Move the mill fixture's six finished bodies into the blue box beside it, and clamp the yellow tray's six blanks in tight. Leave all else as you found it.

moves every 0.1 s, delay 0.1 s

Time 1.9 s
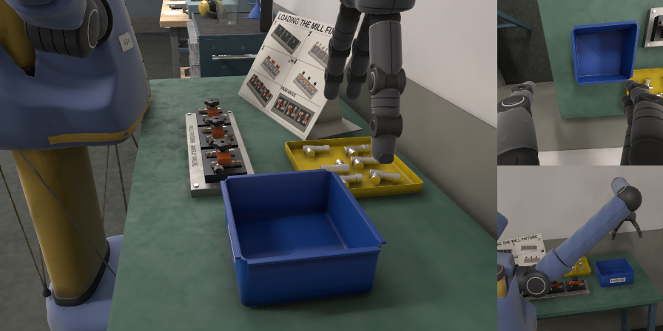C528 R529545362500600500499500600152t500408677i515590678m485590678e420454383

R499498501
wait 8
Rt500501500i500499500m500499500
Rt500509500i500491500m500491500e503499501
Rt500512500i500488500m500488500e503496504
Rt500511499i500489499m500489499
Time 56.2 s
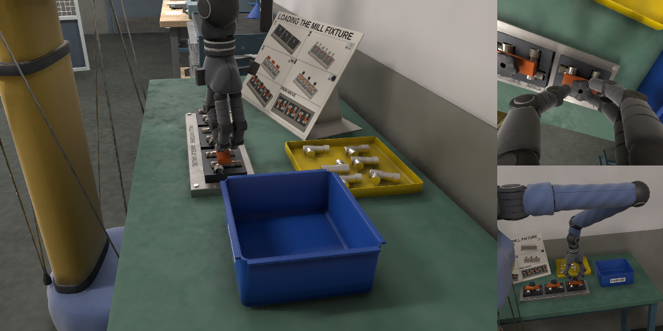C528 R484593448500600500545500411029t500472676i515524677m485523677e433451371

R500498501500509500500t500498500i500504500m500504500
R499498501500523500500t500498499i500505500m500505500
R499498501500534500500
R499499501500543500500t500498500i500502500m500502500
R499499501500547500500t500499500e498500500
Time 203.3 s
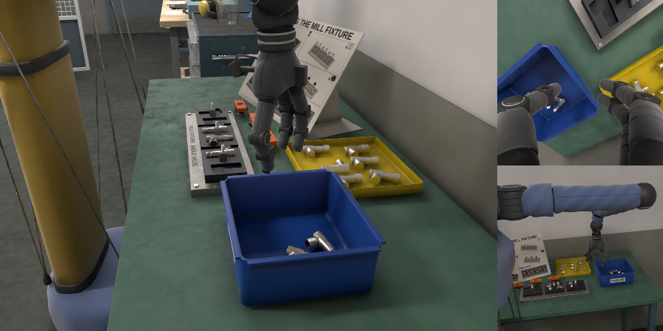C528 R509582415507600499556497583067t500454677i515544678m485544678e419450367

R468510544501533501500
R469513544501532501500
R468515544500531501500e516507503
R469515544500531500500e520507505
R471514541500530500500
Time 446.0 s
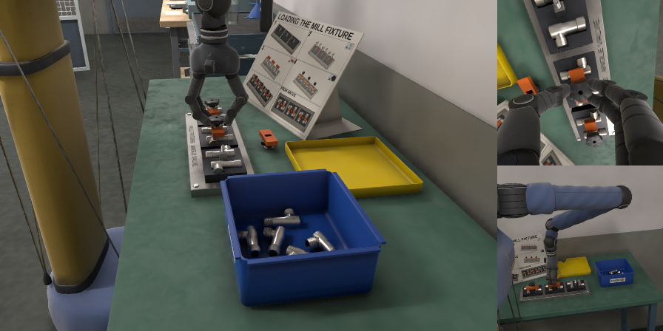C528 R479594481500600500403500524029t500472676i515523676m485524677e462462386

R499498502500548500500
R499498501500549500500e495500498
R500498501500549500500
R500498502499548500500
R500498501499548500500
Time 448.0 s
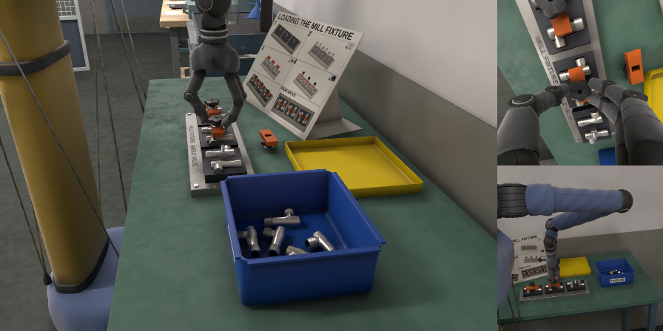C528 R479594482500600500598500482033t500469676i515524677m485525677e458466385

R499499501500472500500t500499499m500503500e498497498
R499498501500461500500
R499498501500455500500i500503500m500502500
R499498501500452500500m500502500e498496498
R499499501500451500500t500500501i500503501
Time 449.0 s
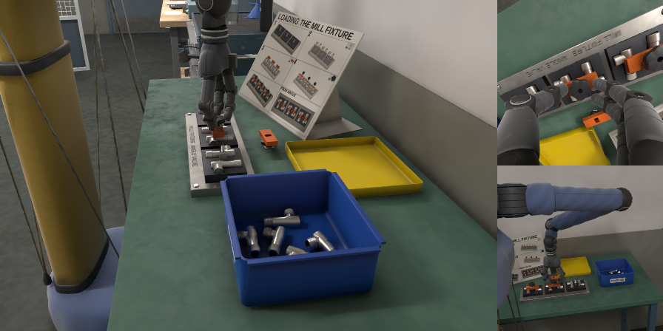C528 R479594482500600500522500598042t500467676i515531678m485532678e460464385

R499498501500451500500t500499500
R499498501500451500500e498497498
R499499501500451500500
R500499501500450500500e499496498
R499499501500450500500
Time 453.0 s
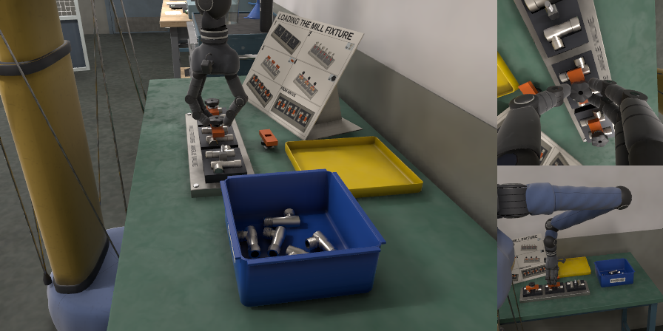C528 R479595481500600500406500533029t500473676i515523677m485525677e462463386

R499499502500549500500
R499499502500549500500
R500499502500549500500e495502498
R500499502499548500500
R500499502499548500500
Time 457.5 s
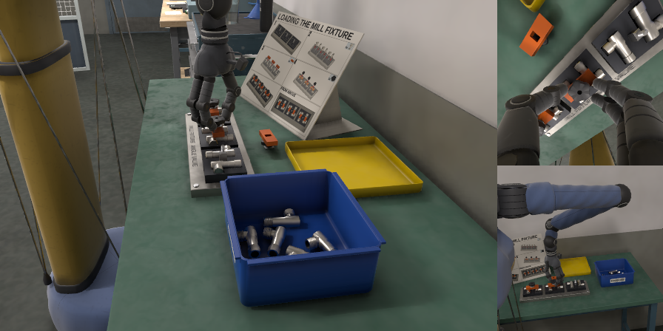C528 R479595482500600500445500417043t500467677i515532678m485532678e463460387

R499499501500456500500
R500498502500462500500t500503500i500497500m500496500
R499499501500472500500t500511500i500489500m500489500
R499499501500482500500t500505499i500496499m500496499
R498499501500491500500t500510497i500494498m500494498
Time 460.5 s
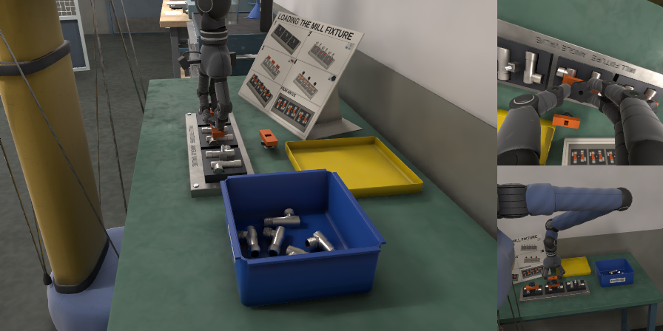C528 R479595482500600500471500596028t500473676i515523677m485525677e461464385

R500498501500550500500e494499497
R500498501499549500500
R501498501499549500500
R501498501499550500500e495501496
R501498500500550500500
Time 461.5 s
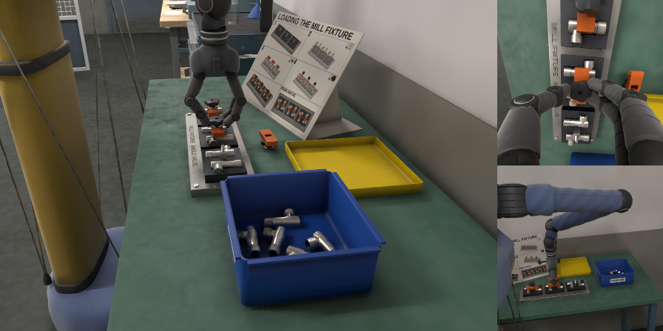C528 R479595482500600500600500509028t500472676i515523677m485524677e459466385

R500498499499519500500t500500499i500501500m500501500
R500499499500506499500t500499500i500502500m500502500
R500499499500494499500t500498500i500504500m500503500e495496496
R499498500500480500500t500498500i500505500m500505500
R499498502500469500500
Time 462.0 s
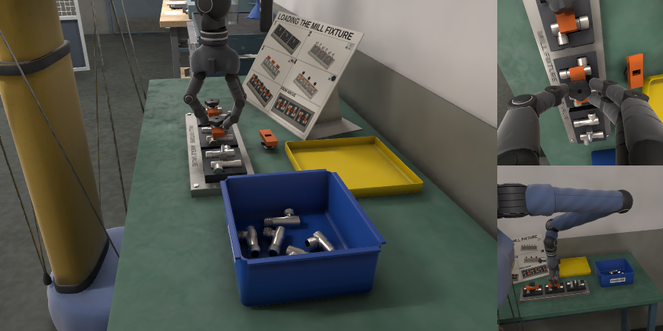C528 R479595481500600500600500493035t500468677i515526677m485527677e458467385

R499499502500460500500t500498499e499497499
R499499501500454500500t500499499
R499498501500451500500t500500501i500502501m500501500
R498498501500451500500t500500501i500503501m500502501e498497498
R499499501500451499500
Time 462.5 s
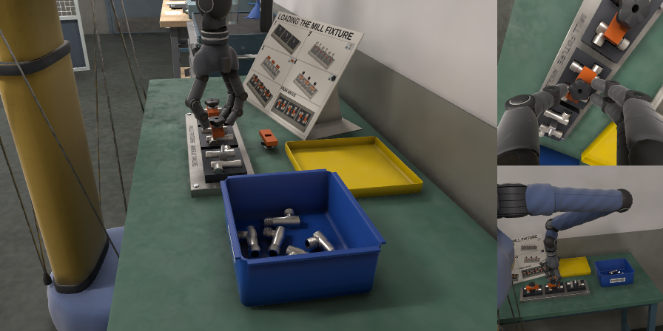C528 R479595482500600500575500566040t500467676i515529677m485530677e459466385

R500499501500451499500e498496498
R498499501500451500500i500501500
R498498501500451500500
R499499501500451500500e498497498
R499499501500452500500
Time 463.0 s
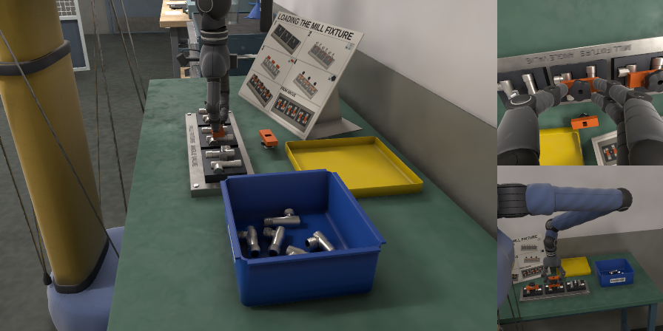C528 R479595482500600500495500600042t500467677i515531678m485532678e460465385

R499498501500452500500i500501500
R499498501500451499500e498495498
R499499501500451499500
R499499501500451500500
R499499501500451500500
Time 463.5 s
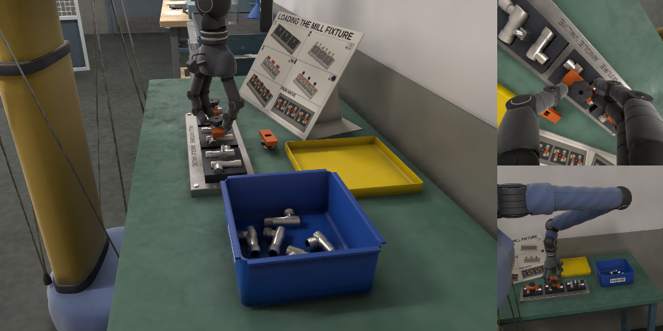C528 R479595482500600500419500558043t500467677i515532678m485532678e461463386

R499498501500451500500e498496497
R499498502500451500500
R500498502500453499500e499496499
R499499501500458499500
R499499501500465500500t500506500i500495500m500494500
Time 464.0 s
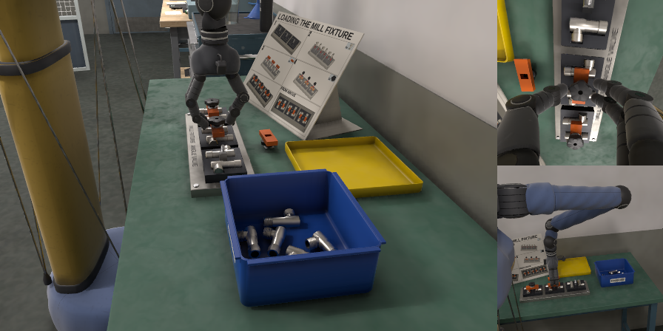C528 R479595482500600500403500475043t500467677i515532678m485532678e463462386

R498499501500475500500t500505500i500496501m500497500
R499499501500484500500t500506498i500496499m500495498
Rt500512496i500491498m500490497
R499498501500498500500t500519493i500487496m500486496
R498498501i500489497
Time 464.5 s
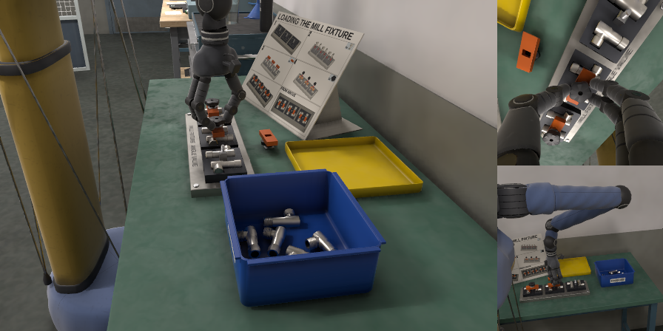C528 R480595482500600500417500444030t500472676i515525677m485526677e463462386

Rt500519494i500490497m500486496
R498498501500501500500t500522492i500488496m500483495
R498498501500504500500t500523492i500487496e498497499
R498498501500508500500t500523491m500482494
R498498501500513500500
R497498501500520500500
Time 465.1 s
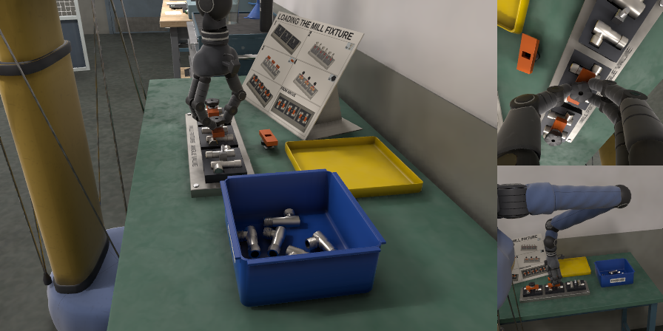C528 R480595482500600500415500448028t500473676i515523677m485525677e463461386

R497498501500529500500
R498498501500536500500e495500498
R498498502499539500500
R498498502499538500500
R498498502500536500500
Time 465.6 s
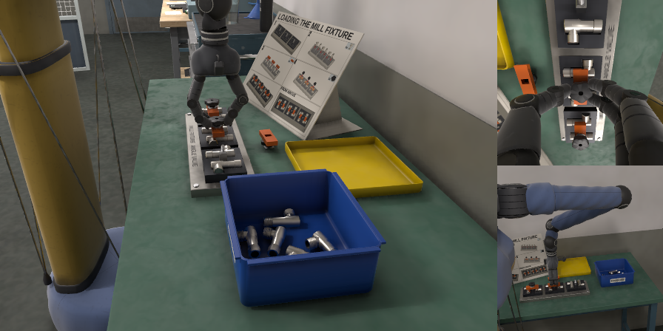C528 R479595481500600500400500498028t500474676i515523677m485525677e462462386

R498498502500533500500
R499498502500530500500e496499497
R499498502500528500500
R499498502500525500500
R499498502500523500500
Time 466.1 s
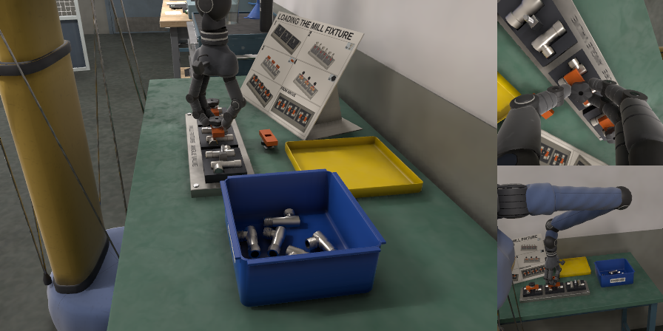C528 R479595481500600500415500552028t500474676i515523677m485525677e461463386

R500498502500521500500
R500498502500520500500
R500498502500518500500e498498500
R500498502500517500500
R500498502500516499500
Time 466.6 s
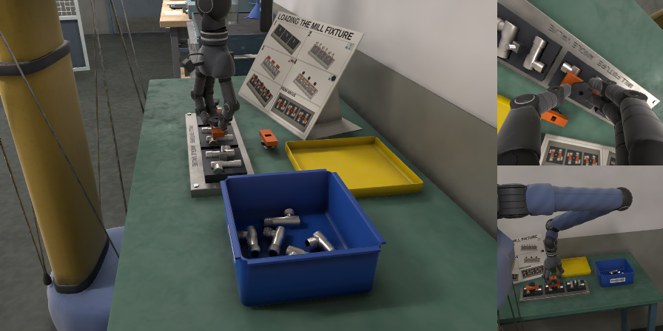C528 R479595481499600500439500579028t500474676i515523677m485525677e461464386

R500498502500515499500
R500498502500515500500
R500498502500515500500
R501498502499515500500
R501498502499516500500
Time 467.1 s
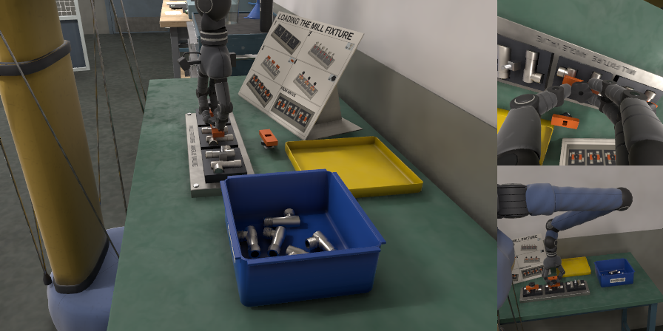C528 R479595481500600500462500592028t500474676i515523677m485525677e460464385

R501498502500516500500
R501498502500514499500
R501498502500511499500
R501498502500508500500e497497497
R501498502500506500500
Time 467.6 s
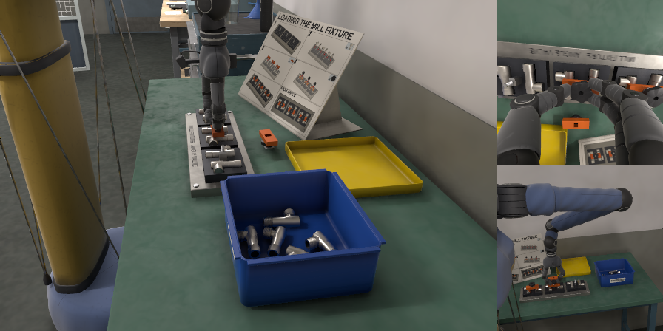C528 R479595481500600500484500599028t500474676i515523677m485525677e460465385

R501498502500506499500
R501498502500506499500
R501498502500506500500
R501498502500506500500
R501498502499506500500
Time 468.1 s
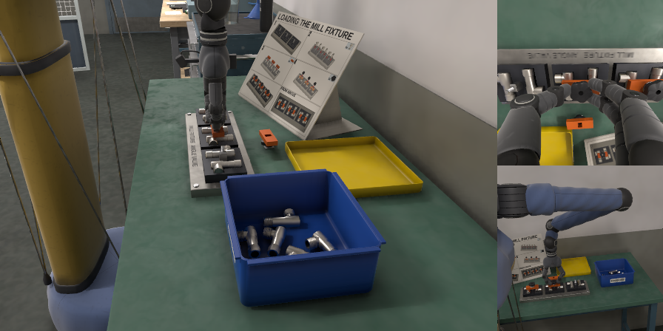C528 R479595481500600500493500600028t500474676i515523677m485525677e460464385

R501498502499507499500
R501498502500507499500
R501498501500506500500
R501498501500506500500
R501498502500506500500
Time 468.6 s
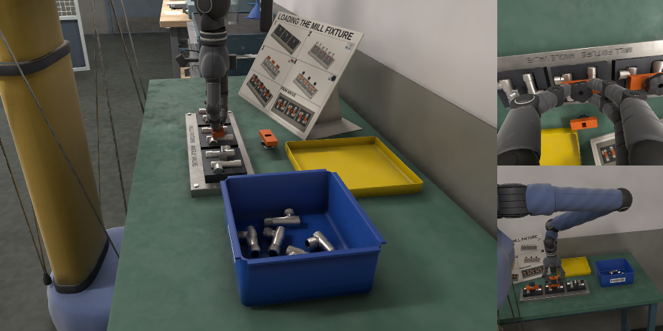C528 R479595481500600500501500600028t500474676i515523677m485525677e460465385

R501498502500507499500
R499499501500499500500
hold
hold
hold
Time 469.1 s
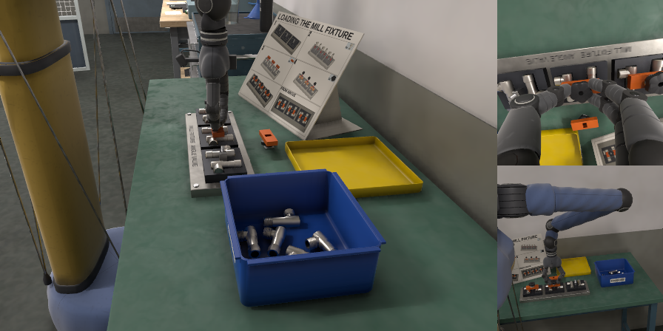C528 R479595481499600500503500600028t500474676i515523677m485525677e460465385

hold
Rt500514496i500491498m500489497
Rt500502500i500498500m500498500
Rt500499500i500501500m500501500
Rt500498500i500502500m500502500
Rt500497500i500504500m500503500
R499498501t500495500i500507500m500506500
R499491501t500494500i500508500m500506500
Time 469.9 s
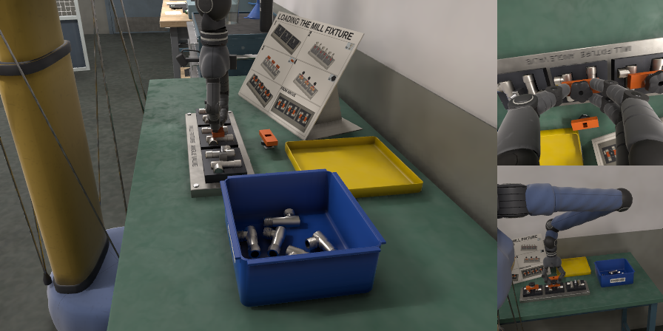C528 R479595481499600500504500600035t500470676i515527677m485528678e460465385

R500484501t500496500i500505500
R505480502500497501500
R513481503500493503500t500496500i500505500m500504500
R527488504500487506500t500488500i500513500m500512500
R540498505501482509500t500480500i500520500m500520500e529492518
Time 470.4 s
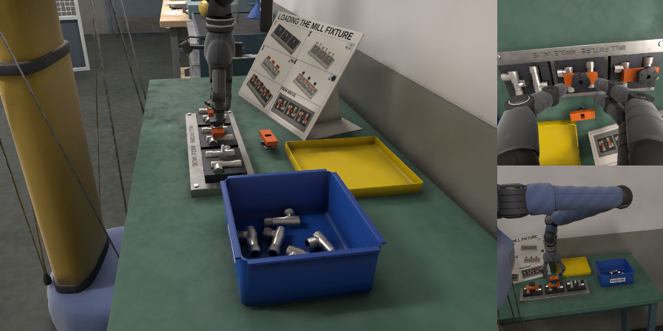C528 R483588482497600500497499600050t500463677i515536678m485535678e461461385

R546508506500479511500
R546515506499479511500i500510500
R538520505499481509500m500504500
R530519504499485507500
R519514503499490504500
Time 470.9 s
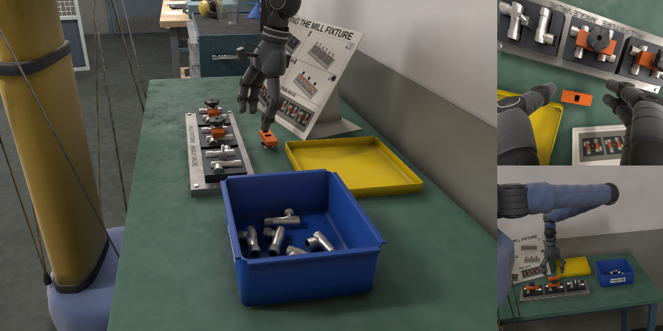C528 R505595484479598496462495592087t500445677i515554678m485554678e480462399

R512509503499493502500e517502517
R507505502499496501500e511500511
R505502501499498500500
hold
hold
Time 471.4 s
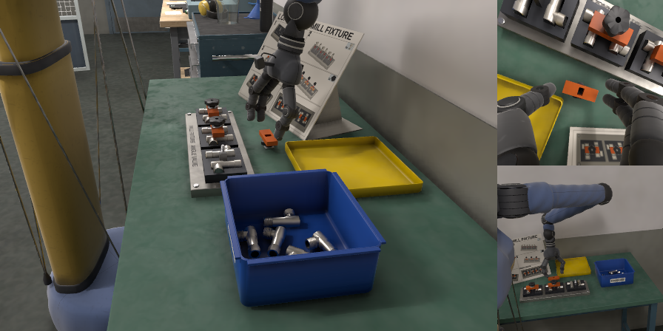C528 R510599484475597493454495588087t500445677i515554678m485554678e489463407

hold
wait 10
R499506503
R499513504500499500500
R499516503
R499514501
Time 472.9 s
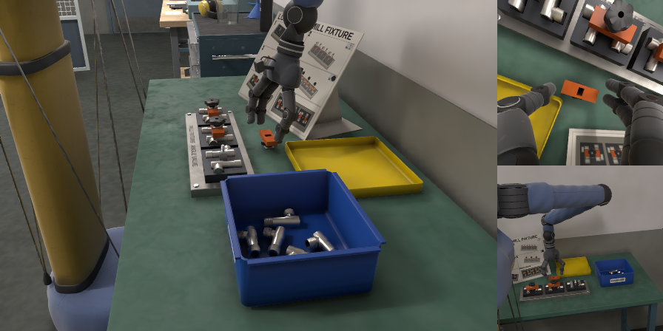C528 R510602485475597493453495588087t500445677i515554678m485554678e489465409

R498510501500500500500
R499505501t500504500i500495500m500496500
R499501501t500512500i500488500m500488500
Rt500512500i500488500m500488500
Rt500501500i500499500m500499500
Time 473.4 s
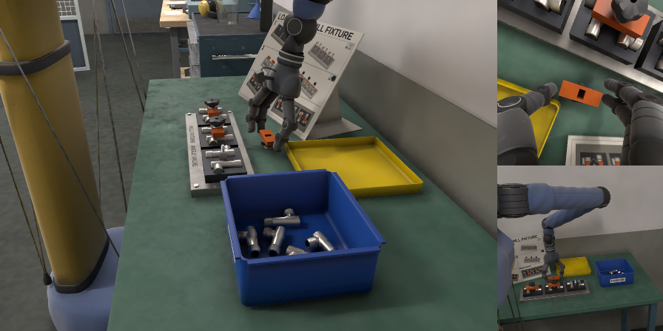C528 R510607485475597493453495588078t500449677i515549678m485550678e490468410

Rt500502500i500501500m500498500
Rt500509498i500496499m500493499
Rt500515498i500490499m500488499
hold
Rt500516498i500490499m500483498
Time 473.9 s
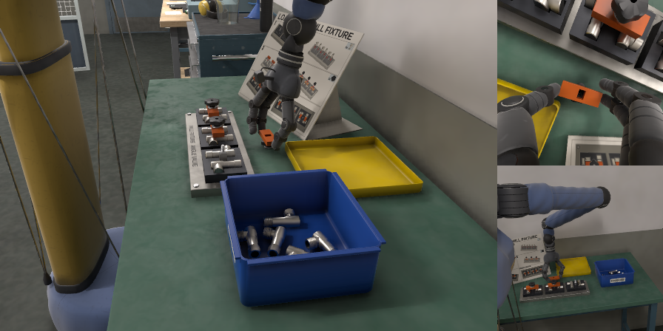C528 R510607485475597493453495588067t500455676i515541677m485548678e490468410

Rt500516497m500481497
Ri500494499m500479497
R499497501
R499491501
R498483499i500500501m500481497
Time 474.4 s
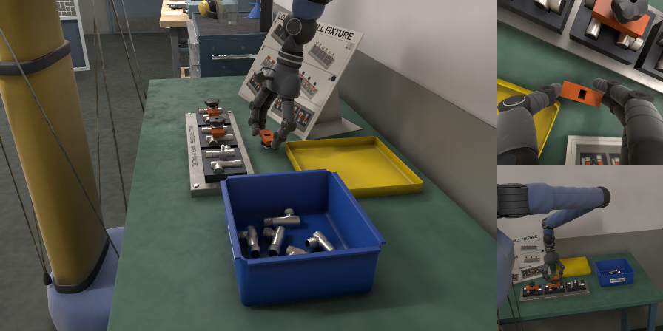C528 R510607485475597493453495588060t500457676i515530676m485549678e490468410

R494476493500501500500t500514498
R488472485
R481471476500501500500t500513498i500501500m500482498e477482475
R477470470500502500500t500512498m500483498e470480470
R474471467t500511498i500502500
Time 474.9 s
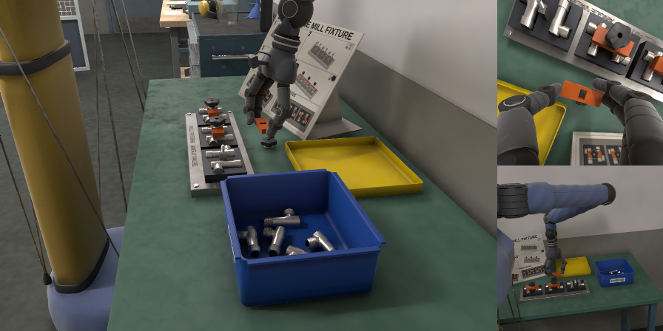C528 R506596479475597493454495589060t500457676i515531677m485549678e483461401

R473475465500502501500m500482498e461484468
R472487463499502501500m500481497e465481473
R471499462499502501500e466484476
R473506465500502501500e464494477
R476508470500502501500e466501480
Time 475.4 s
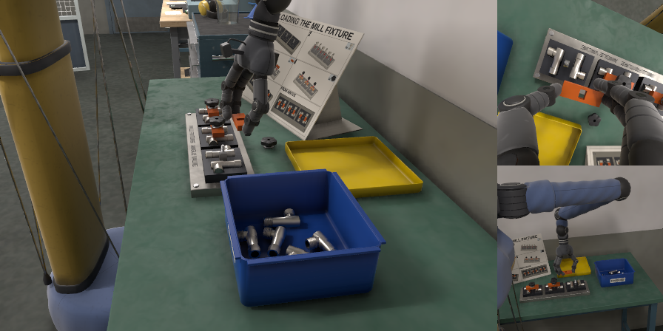C528 R492587459475597494457495590061t500457676i515532677m485549678e464451386

R483506478
R489503486
R493501492
R496500497
R497499499
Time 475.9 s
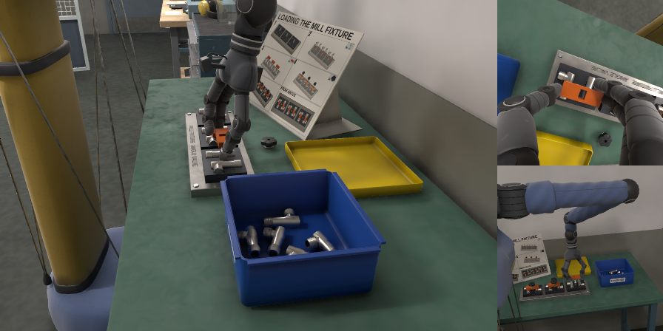C528 R484591448474596494459494591061t500457676i515532677m485549678e452452379

R498498500
hold
hold
hold
R500499501500501499500
R500501500
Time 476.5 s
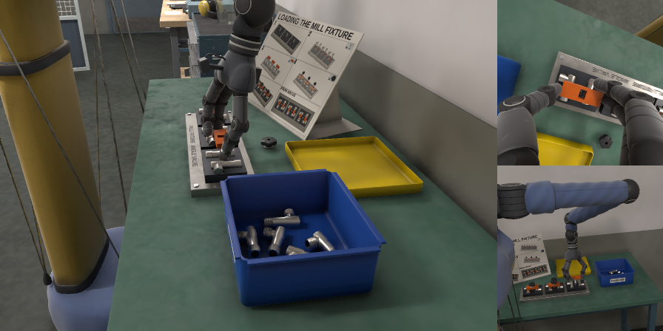C528 R483591447474596494459494591061t500457676i515532677m485549678e451452379

R500502500
R500503500
R500503500
R499503501
R499503501
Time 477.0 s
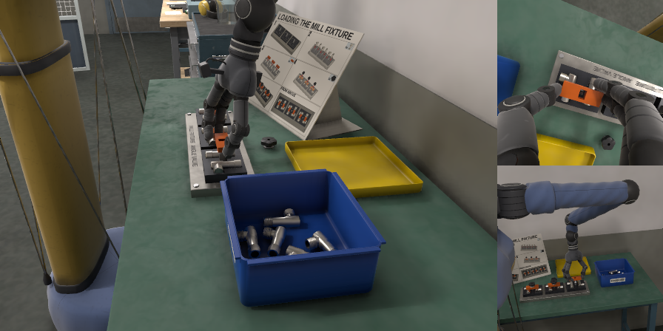C528 R484593447475597494460495591061t500457676i515532677m485549678e451453379

R499503501
R499503501
R499504501
R499504501
R499503501
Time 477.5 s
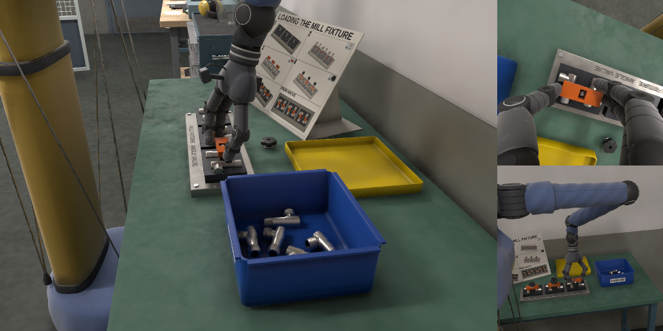C528 R484596447475597495460495591061t500457676i515532677m485549678e452454379

R499503502
R499503502
R499503501
R499503501
R499503501
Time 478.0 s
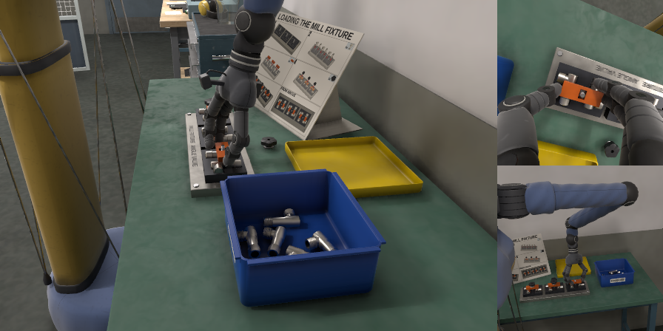C528 R484599447475597494460495591061t500457676i515532677m485549678e453455380

R499502501
R499502501
R499498501
Rt500513498i500499500m500481498
hold
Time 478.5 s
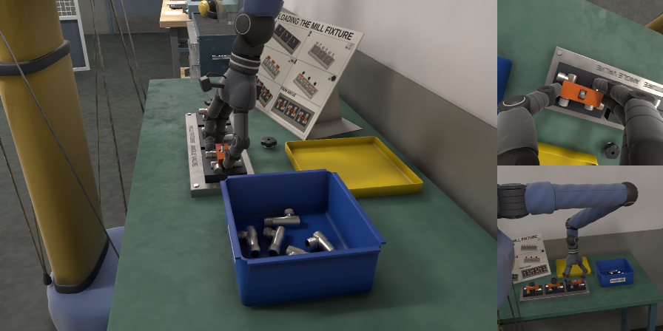C528 R484600447475597495460494591062t500456676i515532677m485549678e453456380

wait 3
Rt500506499m500490499
Rt500501500m500499500
Rt500499500i500502500m500501500
Rt500497500i500503500m500503500
Rt500496500i500505500m500503500
R499497501t500492500i500513501m500508500
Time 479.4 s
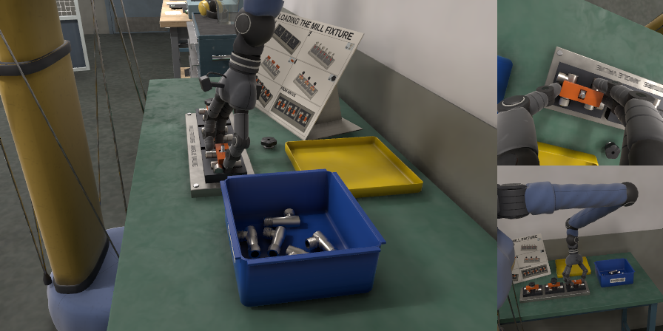C528 R484600447475597495460495591065t500454676i515533677m485551678e453456380

R499490501t500492500i500517501
R499482502500499500500t500505500i500496501m500495500
R501478506500492499500t500512500i500492500m500488500
R505479510500483498500t500512500i500489500m500488500
R509485517501470498500t500511500m500488500
